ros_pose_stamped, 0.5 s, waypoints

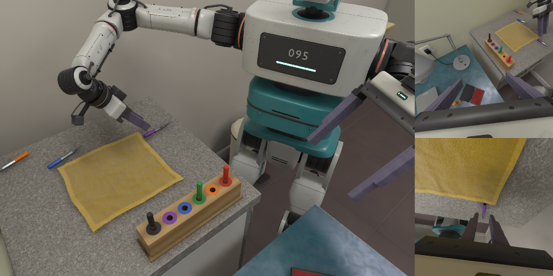R 310 -400 932, -53 21 -82, -36 -93 0, 32. L 409 152 1124, 42 -45 -79, -74 -68 0, 128. Base. Camera 834 122 1517, -65 -35 -68, -48 88 0
right_pose: {position: {x: 0.3097, y: -0.3995, z: 0.9321}, orientation: {x: -0.937, y: 0.177, z: 0.295, w: 0.055}}
right_gripper: {position: 0.0317}
left_pose: {position: {x: 0.4091, y: 0.1523, z: 1.1244}, orientation: {x: 0.866, y: -0.381, z: 0.297, w: 0.129}}
left_gripper: {position: 0.1280}
base: {forward: 0.0000, left: 0.0000, turn_left: 0.000}

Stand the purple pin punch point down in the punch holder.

right_pose: {position: {x: 0.2974, y: -0.3945, z: 0.8890}, orientation: {x: -0.941, y: 0.160, z: 0.294, w: 0.052}}
left_pose: {position: {x: 0.4094, y: 0.1524, z: 1.1244}, orientation: {x: 0.867, y: -0.380, z: 0.297, w: 0.129}}
